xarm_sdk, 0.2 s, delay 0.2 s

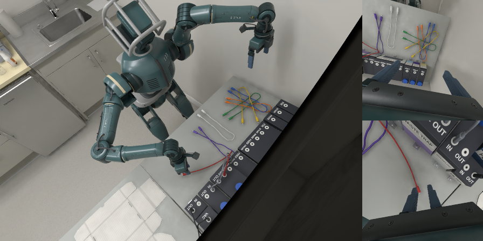R 511 -241 116, 19 5 -98, 79 -60 12, 25. L 478 322 372, 0 0 -100, 0 100 0, 110. Base. Camera 842 -365 1039, -50 27 -82, 69 70 -19
right.set_servo_cartesian([511.2, -241.0, 115.9, 173.0, -8.8, 53.6])
right.set_gripper_position(195)
left.set_servo_cartesian([478.1, 322.4, 372.4, 179.9, 0.1, 179.9])
left.set_gripper_position(850)
base.move(0.0, 0.0, 0.0)

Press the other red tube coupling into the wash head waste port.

right.set_servo_cartesian([488.4, -244.9, 56.4, 179.8, 11.7, 58.3])
left.set_servo_cartesian([478.2, 322.5, 372.2, 180.0, 0.1, 179.9])
